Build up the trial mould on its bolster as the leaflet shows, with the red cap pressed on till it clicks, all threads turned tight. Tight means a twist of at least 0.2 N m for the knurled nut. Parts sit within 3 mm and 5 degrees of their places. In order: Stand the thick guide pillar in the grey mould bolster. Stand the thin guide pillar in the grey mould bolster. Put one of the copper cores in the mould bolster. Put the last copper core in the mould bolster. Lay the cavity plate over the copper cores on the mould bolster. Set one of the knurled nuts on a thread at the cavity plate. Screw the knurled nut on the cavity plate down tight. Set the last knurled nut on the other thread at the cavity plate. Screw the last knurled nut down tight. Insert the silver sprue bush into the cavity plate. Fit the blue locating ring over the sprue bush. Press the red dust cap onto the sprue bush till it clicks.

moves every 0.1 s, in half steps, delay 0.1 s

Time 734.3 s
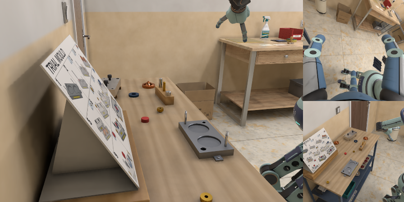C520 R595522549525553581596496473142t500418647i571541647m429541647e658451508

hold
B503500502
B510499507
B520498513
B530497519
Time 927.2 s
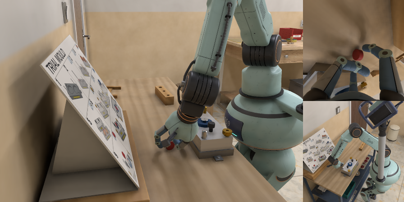C520 R517603415477586546461448576048t500529602i529517647m471516646e557480434

hold
hold
hold
Ri494496500m505498501
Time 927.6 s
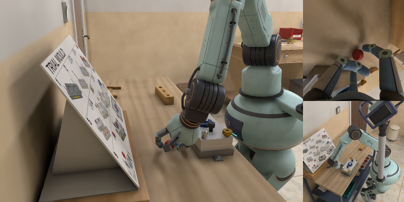C520 R517603415475584548462446575048t500529602i529517647m471516646e557481433

Ri496498501m504498501
Ri496498501m504498501
Ri496498501m504498501
Ri496498501m504498501
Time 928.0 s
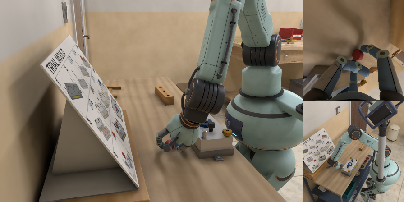C520 R517603415475584548462446575041t500529602i525514648m475514648e557481433

Ri495497500m504498501
Ri494497499m505497500
Ri494496499m505497500
Ri494497499m505497500
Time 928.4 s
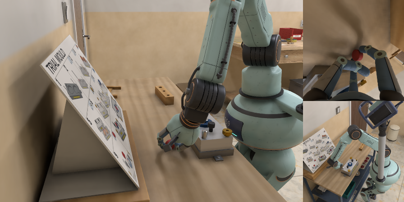C520 R517603415475584548462446575036t500529602i521512649m478512649e557481433

Ri494497499m506497499
Rm507497499
hold
hold
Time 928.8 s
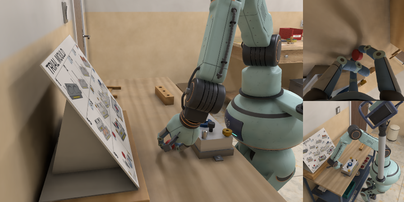C520 R517603415475584548462446575035t500529602i521511649m478512650e557481433

R500494500491500495500
R499488502482500490500
R499488504475500487500
R499490504470500483500
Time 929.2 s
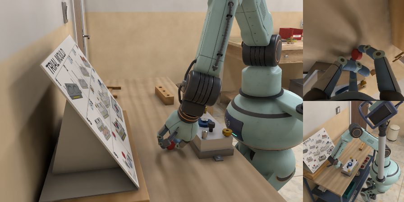C520 R517601415481590538459457581035t500529602i522510649m479510650e557476439

R499492504467500483500
R498494506467500483500
R496494505467500483500
R496494505467500483500
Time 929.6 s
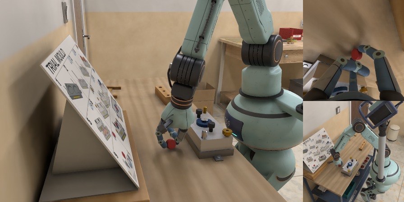C520 R517600416493599514455484588034t500529602i522510649m479510650e556470450

R498496506467500483500
R498496506467500483500
R498498506467500483500
R498498506467500483500
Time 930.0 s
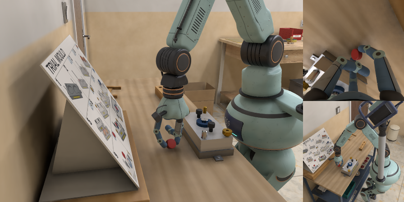C520 R517599416505599490455511589035t500529602i522510649m479510650e554467458

R498498506467500483500
R496498505467500483500
R496500505467500483500
R498502506467500483500
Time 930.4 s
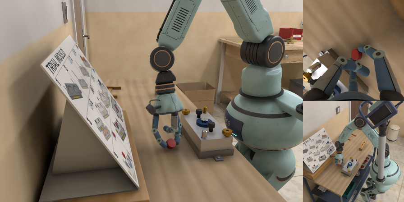C520 R516598417517592466459538583035t500529602i522510649m479510650e548469464

R498502506467498483500
R496502505467498483500
R496502505466500485500
R496504507466500485500
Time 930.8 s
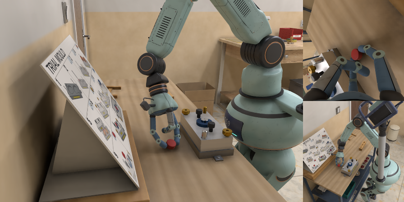C520 R516598417528578445465562570035t500529602i521510649m479510650e540474469

R496504507467500483500
R496506505469500484500
R496512505472500487500
R498516506478500489500
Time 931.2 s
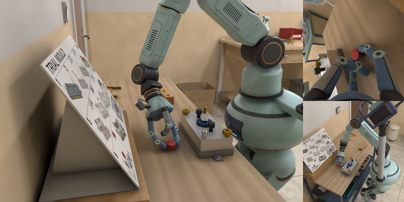C520 R515599418536560428473580553035t500529602i522510649m479510650e531483473

R500510503488500493500
hold
R500500500
hold
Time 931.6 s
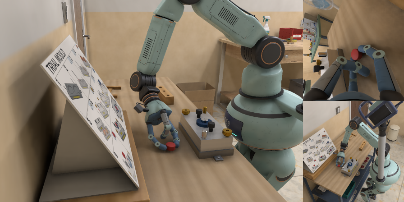C520 R515601419537555425476584549034t500529602i521510649m479510650e528487474

Ri506503500m494503500
Ri505503500m495503500
Ri504502499m496502499
Ri504503499m496503499
Ri503504499m496503499
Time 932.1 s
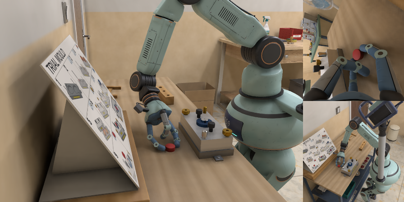C520 R515601419537555425476584549041t500529602i526512649m474513650e528487474

Ri503504499m497503499
Rm497504499
Ri501501499m498505499
Rm498506499
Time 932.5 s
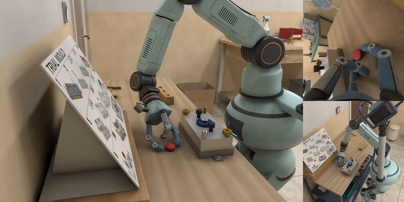C520 R515601419537555425476584549047t500529602i529516647m472516647e528487474

Rm499507498
Rm498507499
Rm498508500
Rm498507502
R500496500t500489518i495498499m505497501
R500472500t500455540i499500499m501499501
R503444500500498500500t500447539
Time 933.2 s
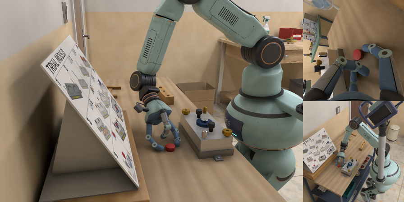C520 R515599419538555425476584549042t500524612i527515647m473517647e529485474

R514428502507494498500t500456524
R527426502515488497500t500475508m499500500
R537436505527482499500
R546452510538476501500
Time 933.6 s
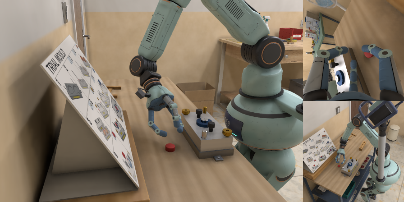C520 R519584419542560432473580554045t500472646i528516646m473516647e541472474

R543468515545474506500t500497501
R530482517545474511500
R514490517544476519500t500499500
R501496514542480524500
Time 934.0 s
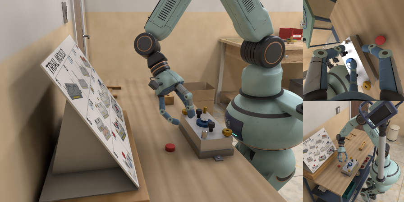C520 R527579424547581464457556571048t500468647i528516646m472516647e553463470

R488500505537482533500
R474506497532482540500
R466512485524482543500
R462524471517484545500
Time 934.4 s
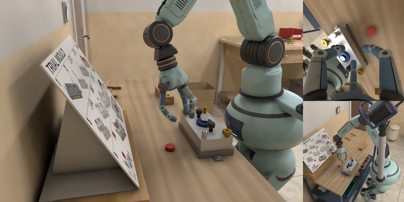C520 R523580425526596493437522574048t500468646i528516646m472516647e560460466

R468542466509488539500
R476560470503492528500
R486564483499494517500
R494554495
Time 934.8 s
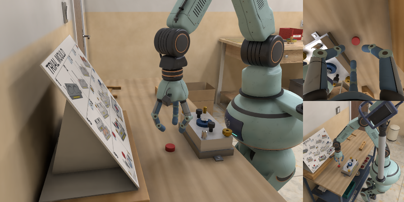C520 R516590418502600500428501569048t500468646i528516646m472516647e558464459

R500532500
hold
hold
hold
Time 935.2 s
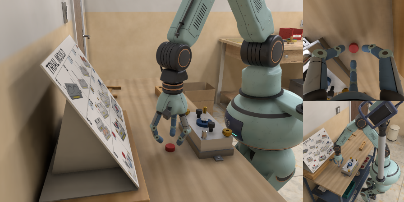C520 R516596418500600500427500568048t500468646i528516646m472516647e556466457

R499510502t500505500i496498500m505497500
R499522502
R497528500t500505500
R498528499t500505500i496498500m505497500
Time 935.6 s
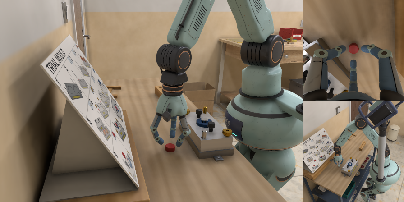C520 R515599418500600500427500568040t500472646i525514646m476514647e554468456

R500526500t500505500i496498500m505497500
R500518500t500505500i496498500m505497500
Rt500505500i496498500m505497500
Rt500505500i496498500m505498500
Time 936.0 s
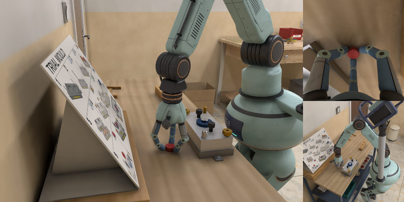C520 R515603418500600500427500569030t500477647i521512646m481511647e552470454

Rt500499500i496498500m501500500
Rt500509496i489493495m512493494
Rt500519490i478486486m524486485
Rt500527485i470482478m532481476
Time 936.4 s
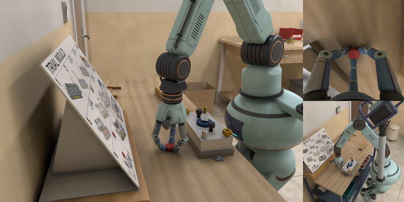C520 R515603418500600500427500569025t500480646i518511646m483510646e552470454

R500502500
Rt500525486m531483478
R500496500
R503474503497502503500
